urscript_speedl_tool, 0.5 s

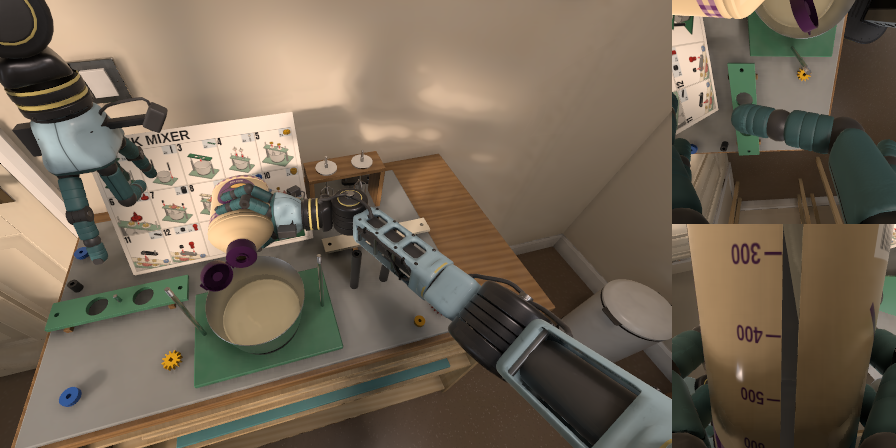R -193 446 381, -100 4 -6, 5 98 -17, 62, tips 19 -37 130, 19 40 131, -19 38 131, -19 -36 131. L -268 302 278, 2 100 -8, 27 -8 -96, 39, tips 19 -20 109, 19 -75 127, -19 -75 127, -19 76 127. Base. Head 0 50. Camera 1500, 0 77 64, 100 0 0

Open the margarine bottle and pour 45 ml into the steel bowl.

speedl(in_tool([0.003, -0.001, 0.001, 0.04, 0.01, -0.17]), a=5) # right
rq_move(148) # right
set_thumb([0.000, 0.000, 0.000]) # right
set_index([0.000, 0.000, 0.000]) # right
set_middle([0.000, 0.000, 0.000]) # right
set_ring([0.000, 0.000, 0.000]) # right
speedl(in_tool([0.000, 0.000, 0.000, 0.00, 0.00, 0.00]), a=5) # left
rq_move(165) # left
set_thumb([0.000, 0.000, 0.000]) # left
set_index([0.000, 0.000, 0.000]) # left
set_middle([0.000, 0.000, 0.000]) # left
set_ring([0.000, 0.000, 0.000]) # left
set_base([0.000, 0.000, 0.000])
set_head([0.00, 0.00])
